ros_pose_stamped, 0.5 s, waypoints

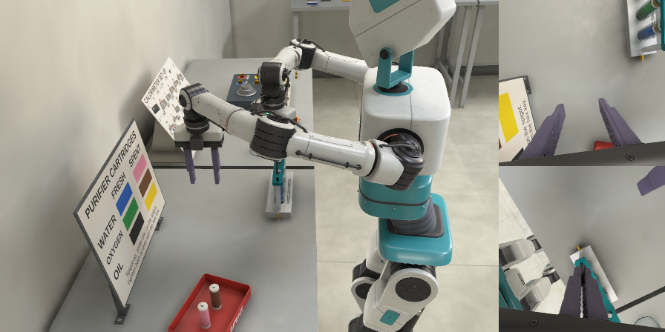R 384 45 230, 0 0 -100, 87 -49 0, 4. L 570 150 203, 0 0 -100, -99 -13 0, 60. Base. Camera 136 1225 995, 22 -80 -55, -97 -23 -6
right_pose: {position: {x: 0.3839, y: 0.0454, z: 0.2296}, orientation: {x: 0.862, y: 0.507, z: 0.000, w: 0.001}}
right_gripper: {position: 0.0044}
left_pose: {position: {x: 0.5700, y: 0.1501, z: 0.2031}, orientation: {x: 0.750, y: -0.661, z: -0.002, w: 0.001}}
left_gripper: {position: 0.0599}
base: {forward: 0.0000, left: 0.0000, turn_left: 0.000}

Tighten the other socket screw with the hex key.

right_pose: {position: {x: 0.3829, y: 0.0442, z: 0.2136}, orientation: {x: 0.848, y: 0.530, z: 0.000, w: 0.001}}
right_gripper: {position: 0.0000}
left_pose: {position: {x: 0.5702, y: 0.1501, z: 0.2031}, orientation: {x: 0.750, y: -0.661, z: -0.002, w: 0.001}}
base: {forward: -0.0001, left: 0.0000, turn_left: 0.000}
